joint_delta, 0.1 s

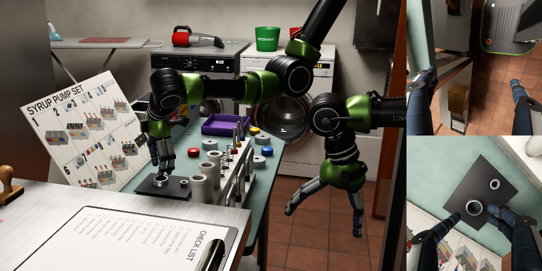R joints -39 26 71 -40 -94 -97, 551 70 866, 0 0 -100, -67 74 0, 48, tips 0 -33 146, 12 32 147, -12 32 147. L joints -4 -53 138 1 -110 3, 130 219 846, 25 0 -97, -97 3 -25, 126, tips 0 75 145, 12 -74 147, -12 -74 147. Torso joints 661. Base. Camera 181 1076 1340, 23 -91 -34, -97 -24 -1

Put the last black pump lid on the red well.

R500498494500508507499t500501500i500500500m500500500 L499500500500500501500i500500500m500500500 B500500500
